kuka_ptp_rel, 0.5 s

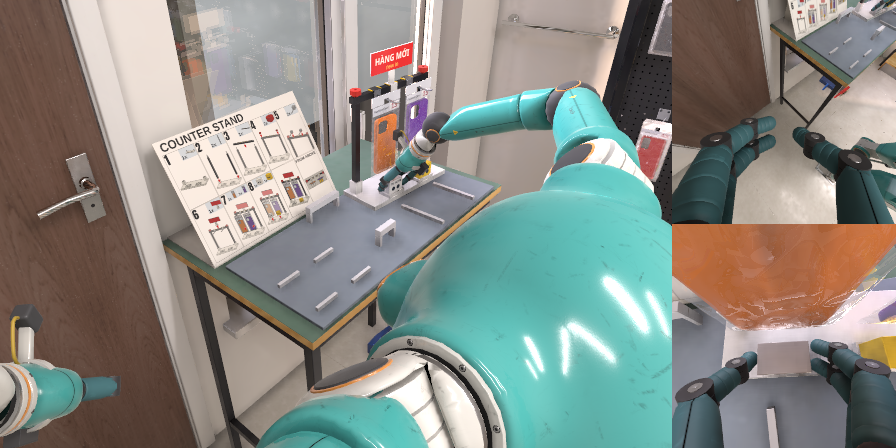R joints 58 84 -66 77 -97 34 -69, 580 -555 55, 56 -7 -82, -13 -99 0, 57, tips 0 -38 146, 12 37 147, -12 37 147. L joints 61 127 -61 130 -40 31 -134, 383 334 245, 48 -47 -74, -70 -71 0, 18, tips 0 18 145, 12 -17 147, -12 -16 147. Torso joints 468. Base. Camera -94 421 713, 56 -62 -55, -76 -65 -3

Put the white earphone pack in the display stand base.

R: PTP_REL {A1 -1.28, A2 9.11, A3 1.44, A4 12.04, A5 1.32, A6 0.17, A7 1.23}
R: GRIP(58.1)
L: GRIP(17.4)
